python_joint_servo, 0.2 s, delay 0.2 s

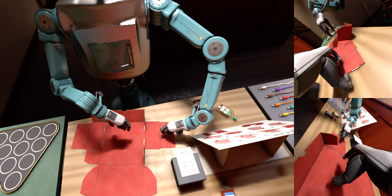R joints 35 12 -42 104 38 -77 -19, 443 4 89, 5 -2 -100, 37 93 0, 48, tips 15 4 124, 15 89 124, 6 44 75. L joints 84 47 -125 70 -12 44 62, 466 258 8, 1 -17 -98, -5 98 -17, 31, tips 16 -15 107, 16 -78 107, 6 -44 74. Torso joints 277. Base. Camera 785 152 808, -57 0 -82, 8 100 -6
right.servo_j([0.604, 0.214, -0.740, 1.813, 0.659, -1.353, -0.334])
right.gripper.move(0.048)
right.move_thumb(0.015, 0.004, 0.124)
right.move_index(0.015, 0.089, 0.124)
right.move_middle(0.006, 0.044, 0.075)
left.servo_j([1.462, 0.818, -2.190, 1.213, -0.217, 0.775, 1.080])
left.gripper.move(0.031)
left.move_thumb(0.016, -0.015, 0.107)
left.move_index(0.016, -0.078, 0.107)
left.move_middle(0.006, -0.044, 0.074)
torso.move(0.277)
base.move(0.000, 0.000, 0.000)

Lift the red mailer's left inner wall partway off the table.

right.servo_j([0.735, 0.120, -0.950, 1.790, 0.634, -1.339, -0.304])
right.gripper.move(0.037)
right.move_thumb(0.015, 0.012, 0.111)
right.move_index(0.015, 0.081, 0.112)
left.servo_j([1.296, 0.811, -2.031, 1.002, -0.067, 1.037, 0.900])
left.move_middle(0.006, -0.044, 0.073)
